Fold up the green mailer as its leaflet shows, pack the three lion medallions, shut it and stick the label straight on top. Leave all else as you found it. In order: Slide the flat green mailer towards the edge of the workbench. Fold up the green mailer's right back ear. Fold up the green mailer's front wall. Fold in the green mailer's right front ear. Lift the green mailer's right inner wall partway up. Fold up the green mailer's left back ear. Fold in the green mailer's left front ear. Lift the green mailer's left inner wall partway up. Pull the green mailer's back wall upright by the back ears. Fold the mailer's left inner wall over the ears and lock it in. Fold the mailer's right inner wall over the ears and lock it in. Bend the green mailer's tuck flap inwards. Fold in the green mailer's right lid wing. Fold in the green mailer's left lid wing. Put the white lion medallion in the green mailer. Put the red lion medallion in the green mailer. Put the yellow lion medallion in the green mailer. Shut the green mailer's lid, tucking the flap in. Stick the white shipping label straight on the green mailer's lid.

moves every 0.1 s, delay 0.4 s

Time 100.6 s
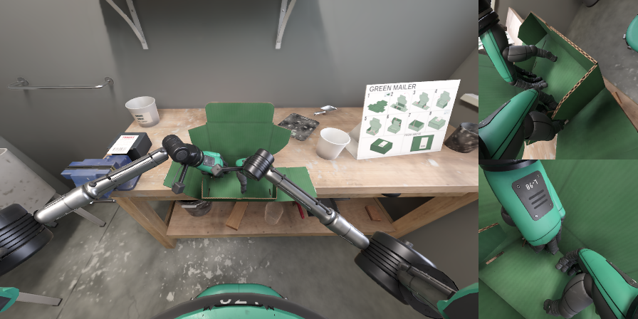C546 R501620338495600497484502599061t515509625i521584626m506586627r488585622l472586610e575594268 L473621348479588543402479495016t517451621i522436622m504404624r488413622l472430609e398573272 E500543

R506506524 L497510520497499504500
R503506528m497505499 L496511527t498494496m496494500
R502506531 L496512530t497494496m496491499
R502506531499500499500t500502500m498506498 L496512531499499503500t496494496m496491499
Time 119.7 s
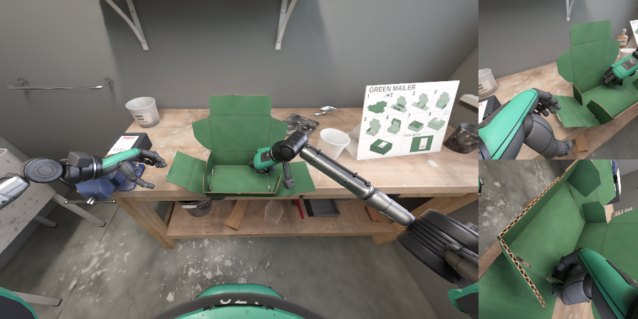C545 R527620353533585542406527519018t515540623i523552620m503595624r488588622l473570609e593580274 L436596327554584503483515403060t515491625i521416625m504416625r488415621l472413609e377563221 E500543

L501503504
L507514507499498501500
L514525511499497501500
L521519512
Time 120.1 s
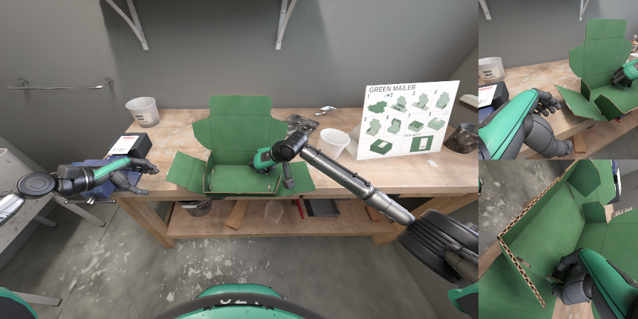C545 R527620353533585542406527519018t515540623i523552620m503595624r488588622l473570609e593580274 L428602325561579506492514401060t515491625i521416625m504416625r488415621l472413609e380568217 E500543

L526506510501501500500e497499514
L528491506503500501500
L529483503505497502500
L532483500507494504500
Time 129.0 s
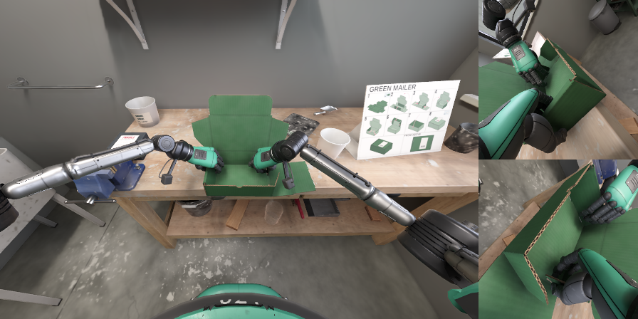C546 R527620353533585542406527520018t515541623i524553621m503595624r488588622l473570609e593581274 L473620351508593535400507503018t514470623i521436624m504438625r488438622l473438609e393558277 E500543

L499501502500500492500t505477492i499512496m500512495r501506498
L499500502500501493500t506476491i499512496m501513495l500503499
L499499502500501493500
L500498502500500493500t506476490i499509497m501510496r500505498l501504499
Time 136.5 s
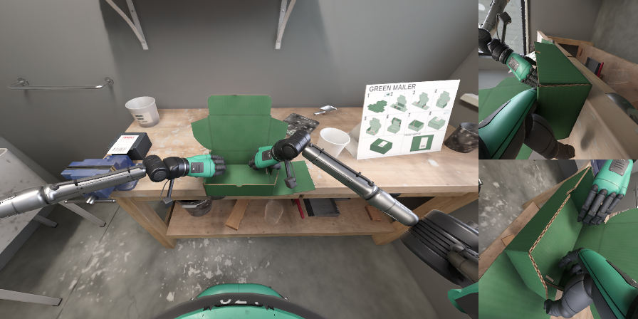C545 R527619354531585543405526519075t515509624i517591624m505608625r488586622l475591608e594580273 L472619351508571570400506505076t515499625i521408626m504408626r487408622l472406607e385558268 E500543

Ri510502501m504510497
Rm503508498l490496501
Ri511502500m503505499
Rm502503500l489496501
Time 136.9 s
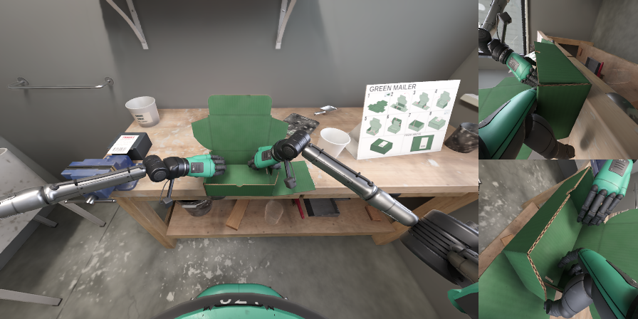C546 R527619354531584544405526519076t515509624i518589625m505613624r488585622l476588609e594580273 L472619351508571570400506505076t515499625i521408626m504408626r487408622l472406607e386558268 E500543

Rm502501500l488497501
Ri510502501m502500500l488497501
Ri511503501m502499501
Ri511503501m502498501l487498501
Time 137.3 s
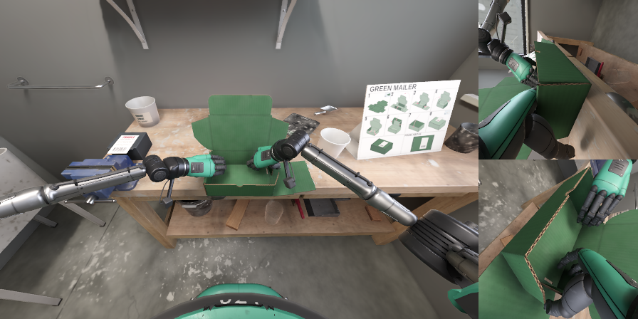C546 R526619354531584544405525518076t515509624i518587625m505615623r488585622l476586609e594580273 L472619351508571569400506505076t515499625i521408626m504408626r487408622l472406607e386558268 E500543

Rm502497501
Ri512503501m501496501l488500500
Rm501495502l488501500
Ri512504501m501494502l490501500
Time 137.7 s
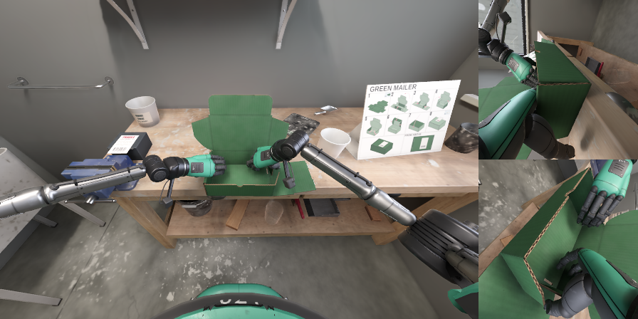C546 R526619353531585544405526518074t515509624i519584625m505613624r488585622l475584609e594580273 L472619351508572569400506505076t515499625i521408626m504408626r487408622l472406607e386558268 E500543

Ri512504501m501494502l490502500
Ri512504501m500493501l491502500
Ri513504501l491503500
Rl492503500
Rm499501500l492504500
Rm499501500l493504499
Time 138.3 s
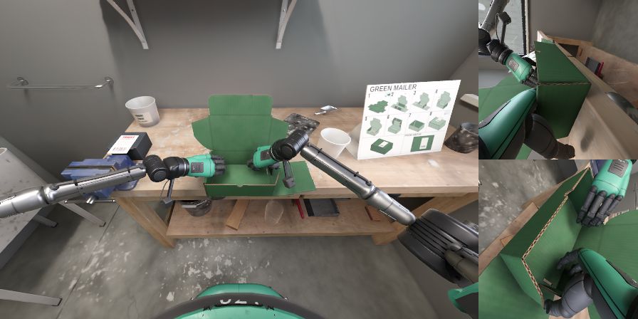C546 R526618354531585543405526518072t515509624i520584625m505609625r488585622l476584609e593580274 L472619351508572569400506505076t515499625i521408626m504408626r487408622l472406607e386558268 E500543

Ri512503500m499499499l494505499
Rm500497499
Rm500496500
Rm500496500
Rm500496500l493505499
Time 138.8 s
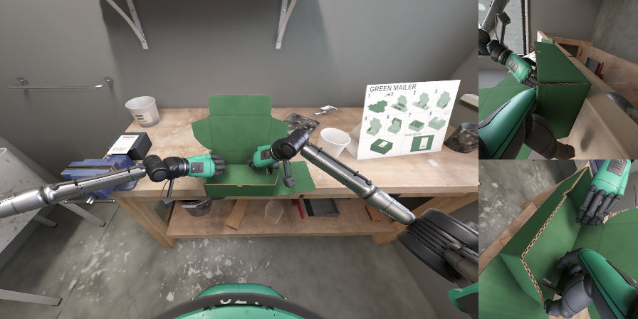C546 R526618354531585543405525519070t515510624i521585626m504605626r488585622l477585609e593580274 L472619351508572569400506505076t515499625i521408626m504408626r487408622l472406607e386558268 E500543

Ri511501501m500496500
Rm500496500
Rm500495500l492504500
Ri511501501m500495500
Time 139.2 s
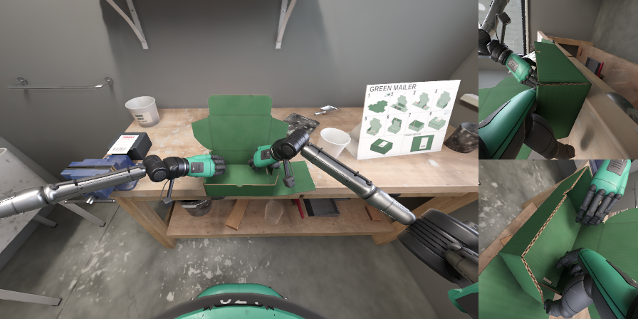C546 R526618354531585543405525519068t515510624i521586625m504599625r488585622l477586609e593580274 L472619351508572569400506505076t515499625i521408626m504408626r487408622l472406607e386558268 E500543

Rm500496500
Rm500496500l492505499
Ri511501501m500496500l492506499
Rm500495500 L502502502
Ri511500501m500495500 L503502502
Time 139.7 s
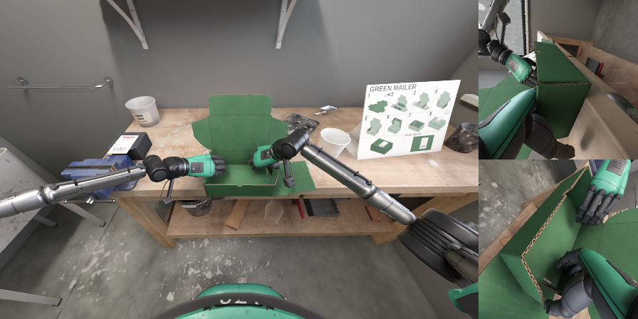C546 R526618354531585543405525519065t515510624i521585625m504594625r488585622l477585609e593580274 L472619351508572569400506505076t515499625i521408626m504408626r487408622l472406607e386558268 E500543

Rm500496500
Ri510500501l492507499
hold
Rl491507498
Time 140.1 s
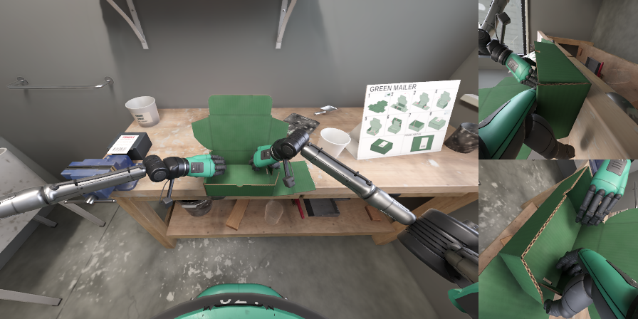C546 R526618354531585543405525519062t515510624i521585625m504589625r488585622l477585609e593580274 L473619351508572569400506505076t515499625i521408626m504408626r487408622l472406607e386558268 E500543

Rl491507498 L501504503
Rl491508498 L501506503
Ri510499500 L501508503
L500509503
L500509503
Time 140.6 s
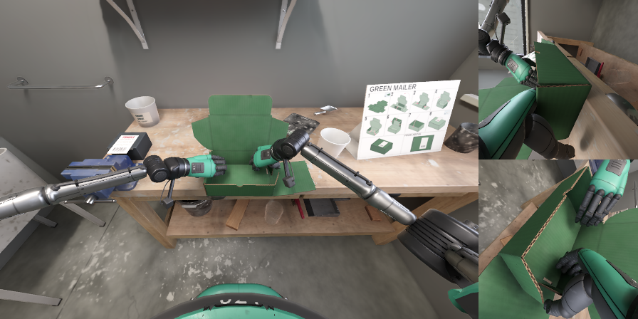C546 R526618354531585543405525519060t515510624i521585626m504585625r488585622l477586609e593580274 L473619351508572569400506505076t515499625i521408626m504408626r487408622l472406607e386558268 E500543

hold
L499509503
Ri510497501
hold
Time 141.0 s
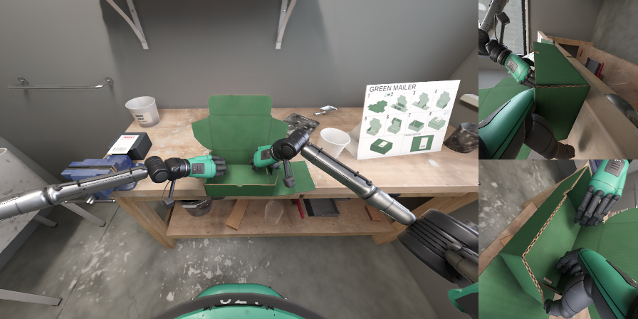C545 R526618354531585543405525519061t515510624i521586625m504585625r488586622l477587609e593580274 L473620351508572569400507505076t515499625i521408626m504408626r487408622l472406607e386558268 E500543

Ri509497501l491507498
hold
R506510500i509496501
R504491500l491505499
R501474502l492503500
R498460503499499498500i501500500l494502499 L498508503
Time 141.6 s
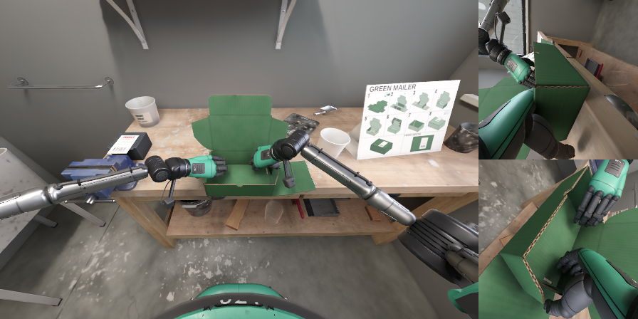C546 R526618354531585543405525519061t515510624i521586625m504585625r488586622l477587608e593580274 L473620351508573568400507505076t515499625i521408626m504408626r487408622l472406607e387558269 E500543

R499465499500497502500i495502500l496502500
R503478495500495507500i493502500l497500500
R507490488499494511500l504495502
R509498481497494514500i496501499l506493502
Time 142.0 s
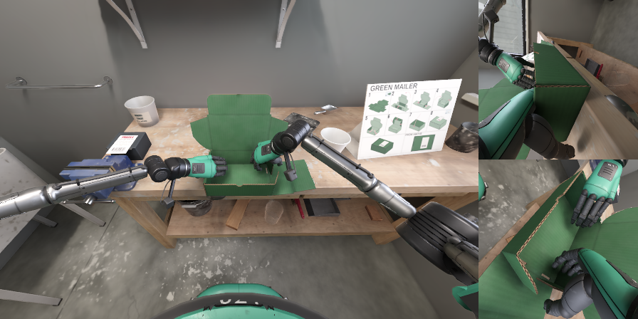C546 R527611352535585540406530518059t515510624i530582626m504585625r488585622l470592608e592578275 L473620350508573568400506505076t515499625i521408626m504408626r487408622l472406607e386558267 E500543

R509502472496495515500
R509505466495498515500
R505512472495500512500
R499522485496500507500
